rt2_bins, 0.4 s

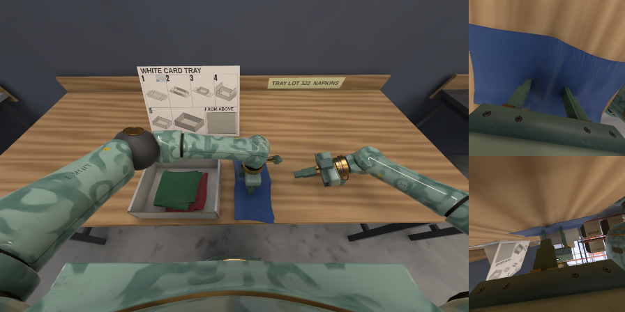R 417 -233 61, 1 89 -46, -100 1 -1, 0. L 406 -59 14, 0 0 -100, -100 -1 0, 61. Base. Head 0 54. Camera 137 0 570, 58 0 -81, 0 -100 0

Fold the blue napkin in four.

0 128 128 128 128 128 128 252 124 128 128 129 129 128 127 128 128 128 128 128
